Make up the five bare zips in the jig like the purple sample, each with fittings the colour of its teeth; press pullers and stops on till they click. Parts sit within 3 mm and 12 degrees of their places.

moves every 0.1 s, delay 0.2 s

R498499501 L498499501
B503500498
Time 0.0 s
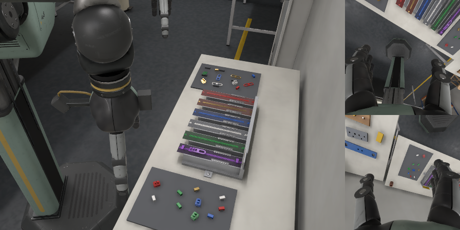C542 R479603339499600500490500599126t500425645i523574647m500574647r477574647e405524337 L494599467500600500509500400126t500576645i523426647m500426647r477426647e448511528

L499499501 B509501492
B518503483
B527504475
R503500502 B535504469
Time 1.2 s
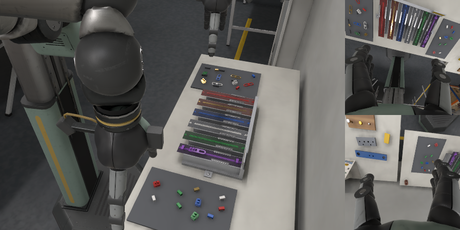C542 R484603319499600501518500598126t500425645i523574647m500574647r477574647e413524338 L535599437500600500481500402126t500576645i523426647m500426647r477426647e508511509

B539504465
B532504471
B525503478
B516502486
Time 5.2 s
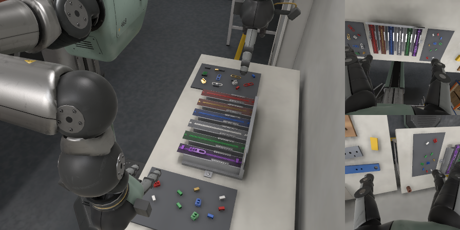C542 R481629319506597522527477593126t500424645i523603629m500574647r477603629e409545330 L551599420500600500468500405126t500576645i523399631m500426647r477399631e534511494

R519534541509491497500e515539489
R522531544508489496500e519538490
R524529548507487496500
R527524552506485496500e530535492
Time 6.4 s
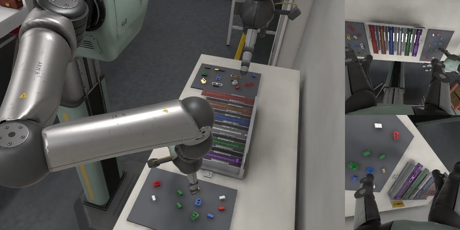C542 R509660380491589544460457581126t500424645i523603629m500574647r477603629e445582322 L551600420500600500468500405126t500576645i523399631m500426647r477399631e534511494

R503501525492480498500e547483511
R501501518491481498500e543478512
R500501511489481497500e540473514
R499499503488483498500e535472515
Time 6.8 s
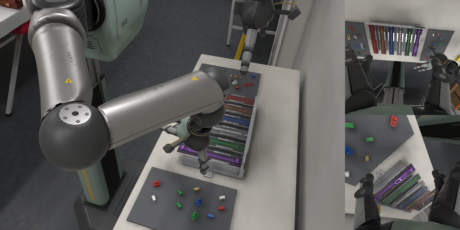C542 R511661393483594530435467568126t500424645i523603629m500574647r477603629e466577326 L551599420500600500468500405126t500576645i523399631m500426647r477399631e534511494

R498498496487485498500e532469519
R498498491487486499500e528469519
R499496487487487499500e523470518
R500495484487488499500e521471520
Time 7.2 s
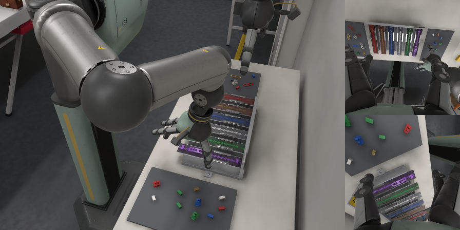C542 R511662392482598507418481554126t500424645i523603629m500574647r477603629e481564333 L551599420500600500468500405126t500576645i523399631m500426647r477399631e534511494

R500493481487490499500e517470519
R500492480488492499500e513472518
R500491481488493499500e512475518
R501491482489494499500e510479517
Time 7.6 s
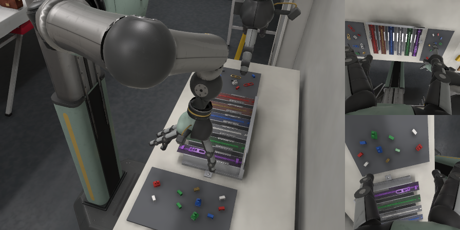C542 R511660383484598486409491542126t500424645i523603629m500574647r477603629e489551340 L551599420500600500468500405126t500576645i523399631m500426647r477399631e533511494

R501491484491495499500e507482514
R500492486493496500500e505485512
R500493489494497500500e504488509
R500494492496498500500e503492507
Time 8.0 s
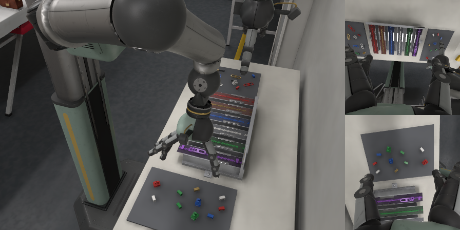C542 R512656375487595470406498534126t500424645i523603629m500574647r477603629e493541347 L551599420500600500468500405126t500576645i523399631m500426647r477399631e533511494

R500496496497499500500e503495505
hold
hold
hold
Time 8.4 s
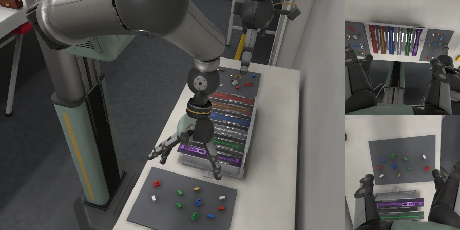C542 R512654371488593465405500532126t500424645i523603629m500574647r477603629e494537350 L551599420500600500468500405126t500576645i523399631m500426647r477399631e534511494

R499499501
hold
R499498501
R499498502
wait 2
L500503507500497499500
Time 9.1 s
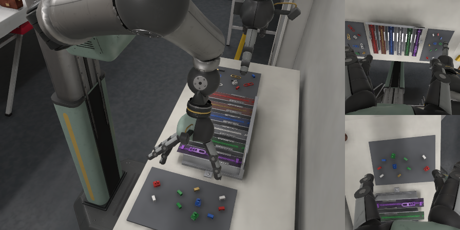C542 R512654371488593465405500532126t500424645i523603629m500574647r477603629e494536350 L551599420500600500468500405126t500576645i523399631m500426647r477399631e534511494

L502508513500493499500
L502515523499488498500
L501521534499483496500
L501525542500478494500
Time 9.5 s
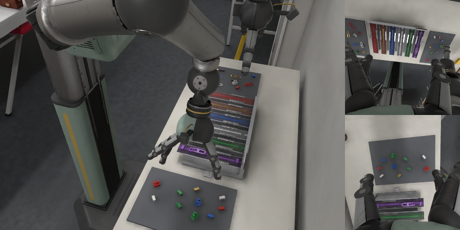C542 R512654371488593465405500532126t500424645i523603629m500574647r477603629e494536350 L551602423502600500476500403126t500576645i523399631m500426647r477399631e535512496

L501529548500475493500
L501531549501474493500
L501532550501473494500e511512525
L501531548502474494500
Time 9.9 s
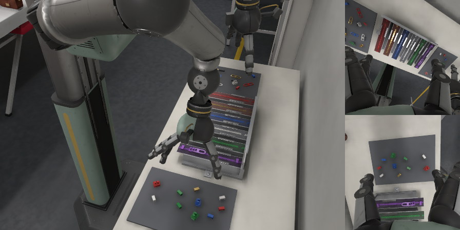C542 R512654371488593465405500532126t500424645i523603629m500574647r477603629e494536350 L552614442510599501510500400126t500576645i523399631m500426647r477399631e543516510

L501530548503474494500
L501530547504474494500
L502531547504474494500
L502531548505473495500
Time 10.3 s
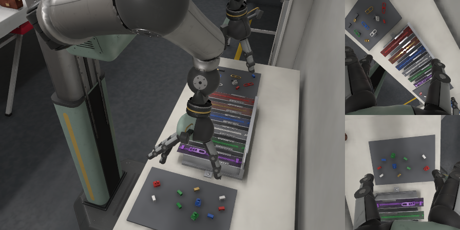C542 R512654371488593465405500532126t500424645i523603629m500574647r477603629e494536350 L553628463517598509549500413126t500576645i523399631m500426647r477399631e547522521

L502531549505473495500e509518509
L502530547505474495500e509518508
L501528543505476496500e509520509
L501524538505479497500e508519508
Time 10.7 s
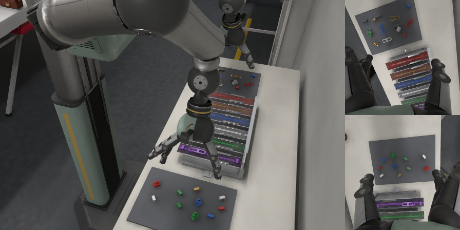C542 R512654371488593465405500532126t500424645i523603629m500574647r477603629e494537350 L555642485518596523579500439126t500576645i523399631m500426647r477399631e552530526

L501519530504484498500e506516507
L500511519503490499500
L499507512502493500500
L499503505
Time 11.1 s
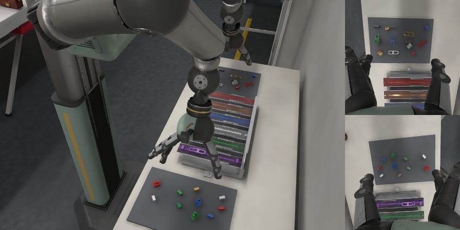C542 R512654371488593465405500532126t500424645i523603629m500574647r477603629e494536350 L556652500513593534593500464126t500576645i523399631m500426647r477399631e555538530

L499500501
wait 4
L499499500
hold
L499499500
hold
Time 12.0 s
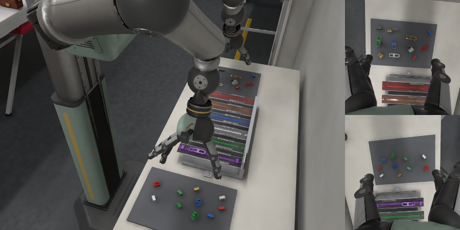C542 R512654371488593465405500532126t500424645i523603629m500574647r477603629e494536350 L556654502511593535595501468126t500576645i523399631m500426647r477399631e555539531

hold
R495498501503504499500t500503500m500497500 L504498503498504500500t500497500i500498498m500504500r500498498
R491498502506509498500t500507500m500493500 L510498506497509501500t500493500m500507500
R487502502509513496500t500510500m500491500 L513498508496512502500t500490500m500510500
R486508502510514496500t500511500m500490500e471516471 L516498510495514503500t500489500m500510500
R489515501509514496500t500509500m500490500e474527471 L518499510494515504500t500491500m500510500
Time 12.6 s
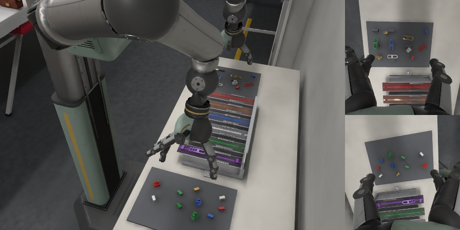C542 R510654372487595472408499540122t500429645i523603629m500568647r477603629e490537347 L559653503513594531592501460122t500571645i523400631m500432647r477400631e555539535

R494521501508512496500t500508500m500489500e478534474 L518499510494516504500t500492500m500510500
R496525500507511496500t500506499m500489499e481535478 L519499510495516504500t500494500m500511500e491508532
R498525500506510496500t500506499m500489499e482533482 L518500509495515504500t500494499m500511500e492514531
R498525500506510496500t500506500m500489499e481533485 L518501509495515505500t500494499m500511498e492513528
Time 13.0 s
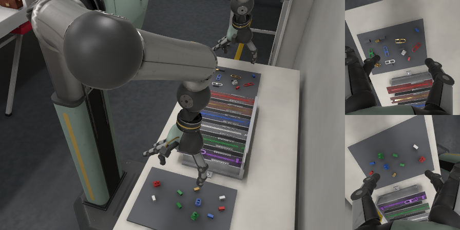C542 R506661373489599487418498557098t500440646i523603629m500556647r477603629e479547335 L567653507514597521580501440098t500560646i523400631m500444647r477400631e551540550

R498525500505509496500t500507500m500489495e481531487 L518501510496515505500t500493499m500511493e493513523
R498526499505509495500t500508500m500489490e481530489 L518501510496515504500t500492499m500511489e494515519
R499525499505509495500t500509499m500489486e481528491 L518504509496515505500t500491500m500511487e496514514
R499519500504506496500t500509496m500490489e485521494 L517507509497515505500t500491496m500510490e499514508
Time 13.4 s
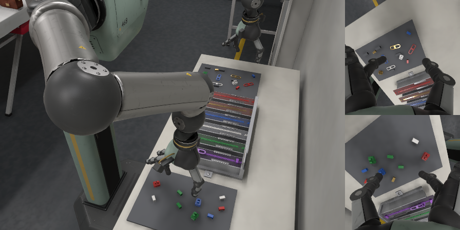C542 R506673373493600497427497569077t500447645i523603629m500541644r477603629e471561328 L576653511510599511564502423076t500553645i523400631m500459643r477400631e547545562

R499513499502504497500t500509493m500491494e490515496 L517510509497515505500t500490493m500510494e501516505
R499506500501503498500t500509491m500490498 L515515508498513505500t500491490m500510498e504514500
R499501501t500509488m500494499 L513518507498511504500t500491488m500506500e506514496
Rt500510490m500495500 L510520505499509503500t500491490m500505500e507518495
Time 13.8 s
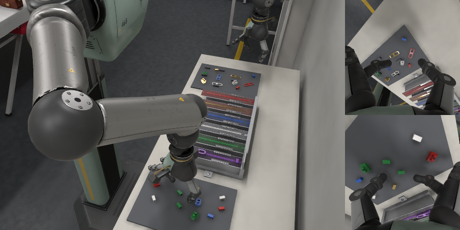C542 R506681373498600502434497575053t500458641i523603629m500528631r477603629e464571325 L584657515504600505545503411052t500542641i523400631m500472631r477400631e546552567

Rt500509493m500497500 L506522504499506502500t500491494e506518496
Rt500508497 L503524502499504501500t500492498e505519497
Rt500507499 L502524501t500493500e505519496
Rt500506501 L501524501500501500500t500494500e505515495
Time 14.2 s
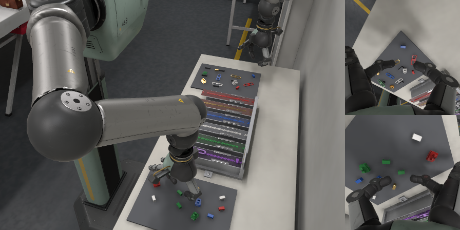C542 R506681373498600502434497575034t500470628i523603629m500522631r477603629e463571325 L588669517499600503533503406034t500529629i523400631m500478631r477400631e548561566

Rt500504500m500498499 L500523500i500498498m500503499r500498498e505514493
Ri500497502m500497499r500497502 L499519500i500501500r500501500e504512494
Rt500501500i500500499m500499500r500500499 L499513500t500499500i500497498m500501500r500497498e503507496
Ri500500499m500499500r500500499 L499505500i500497497m500501500r500497497
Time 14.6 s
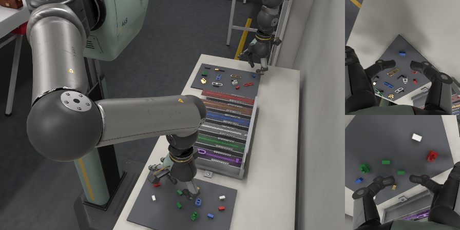C542 R506681373498600502434497575028t500476629i523603629m500521630r477603629e463571325 L588678517499600503532504405027t500524629i523400632m500480630r477400632e550566564

Rt500501500i500502498m500502500r500502498 Lt500499500m500498500r500494494
Ri500501500r500501500 Li500496496r500496496
Li500497498r500498498
hold
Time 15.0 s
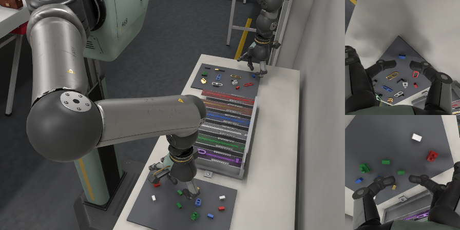C542 R506681373498600502434497575027t500476629i523602629m500520630r477602629e463571325 L588681517499600503532503405026t500524629i523401633m500480630r477401632e550568563

L499501501i500496496
L499502502r500498498
L499503503i500498498r500495496
L499503502
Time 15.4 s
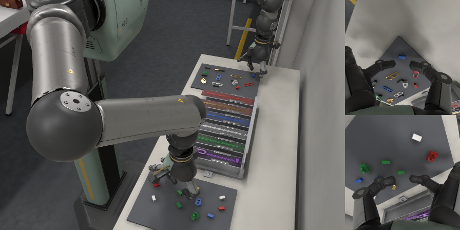C542 R506681373498600502434497575027t500477629i523602630m500522630r477602630e463571325 L588681517499600503532503405027t500523629i523398630m500479630r477403634e550568563

Ri500500499r500500499 L499503502500499500500
L499503502
Ri500501499r500501499 L499503501r500498498
L499504500
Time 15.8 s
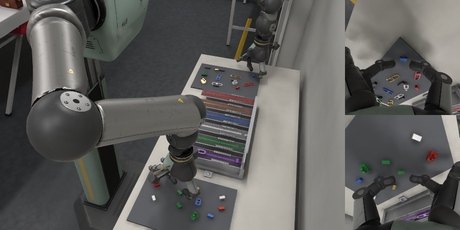C542 R506681373498600502434497575027t500477629i523601631m500522630r477601631e463571325 L588683518499600503533503406027t500523629i523397629m500479630r477399631e550569563

Ri500503498r500503498 L499505500
Ri500503497r500503497 L499504501r500498498
Ri500502498r500502498 L499503501r500497497
L499502500
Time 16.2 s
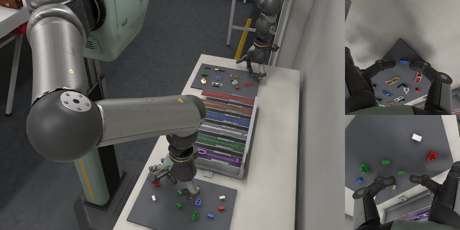C542 R506681373498600502434497575027t500477629i523601631m500522630r477601631e463571325 L588685518499600503533503406027t500523629i523397629m500479630r477399631e551570563

L499502500
L499503500
L499503501
L499499500
